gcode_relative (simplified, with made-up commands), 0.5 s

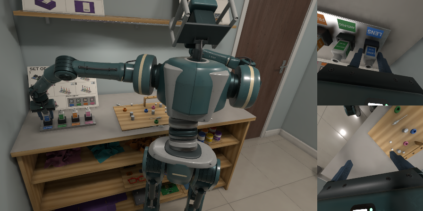R 416 3 256, 0 0 -100, 0 100 0, 110. L 84 786 62, 30 17 -94, -52 86 -1, 43. Base. Camera -767 36 663, 89 11 -44, 17 -98 8

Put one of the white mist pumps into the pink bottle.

T2 G91 G1 X3.1 Y-3.3 Z44.6 A0.5 B0.4 C-0.5 S42.6
